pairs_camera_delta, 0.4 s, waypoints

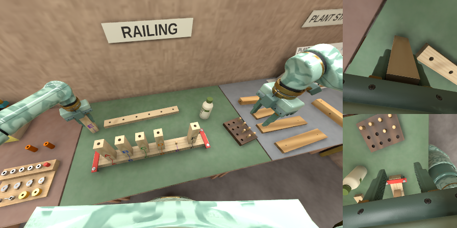R 340 11 454, 0 62 78, 27 75 -60, 53. L -439 42 625, -1 63 78, 80 -46 38, 35. Base. Head -1 52. Camera 1417, 0 -62 -78

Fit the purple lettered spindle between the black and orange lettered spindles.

R: position x=+0 y=+0 z=+0 | L: position x=+5 y=-17 z=-22 grip=-35 | base forward=+0 left=+0 turn_left=+0.0
